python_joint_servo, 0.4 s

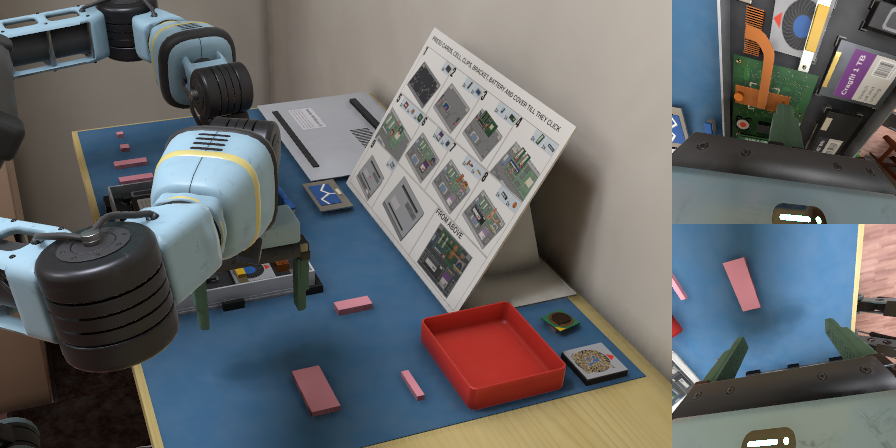R joints 142 58 -106 121 -80 87 -30, 441 -267 95, 0 0 -100, -100 -1 0, 108. L joints 124 17 -92 97 -88 88 -9, 482 22 52, 0 0 -100, -100 -1 0, 0. Torso joints 344. Base. Camera 230 -1154 734, 29 82 -50, 94 -33 1
right.servo_j([2.484, 1.017, -1.843, 2.108, -1.394, 1.511, -0.517])
right.gripper.move(0.108)
left.servo_j([2.169, 0.292, -1.609, 1.702, -1.530, 1.544, -0.153])
left.gripper.move(0.000)
torso.move(0.344)
base.move(0.000, 0.000, 0.000)

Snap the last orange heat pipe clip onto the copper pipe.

right.servo_j([2.484, 1.017, -1.843, 2.107, -1.394, 1.511, -0.518])
left.servo_j([2.149, 0.291, -1.623, 1.700, -1.551, 1.527, -0.153])
